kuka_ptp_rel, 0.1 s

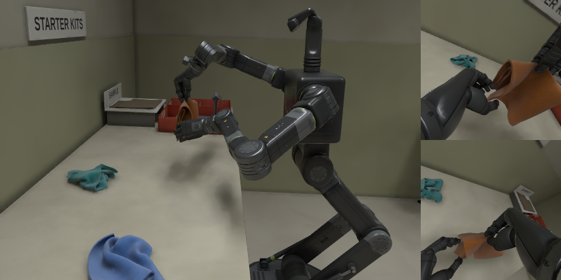R joints 112 18 -90 94 73 -107 105, 507 -63 302, 0 0 -100, 82 -57 0, 0, tips 8 36 124, 21 46 124, 4 52 128, -13 47 122, -28 49 109. L joints 61 39 -73 123 11 -58 134, 489 -11 187, 30 -83 -47, -94 -34 0, 28, tips 15 -25 125, 21 -68 125, 4 -69 125, -12 -69 121, -28 -71 109. Torso joints 282. Base. Camera 375 1477 602, 1 -96 -29, -100 -2 4

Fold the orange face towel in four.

L: GRIP(20.2)
L: SET_thumb({thumb_x 0.0, thumb_y -4.0, thumb_z 0.0})
L: SET_index({index_x 0.0, index_y 4.0, index_z 0.0})
L: SET_middle({middle_x 0.0, middle_y 4.0, middle_z 0.0})
L: SET_ring({ring_x 0.0, ring_y 3.9, ring_z 0.0})
L: SET_little({little_x 0.0, little_y 4.0, little_z 0.0})
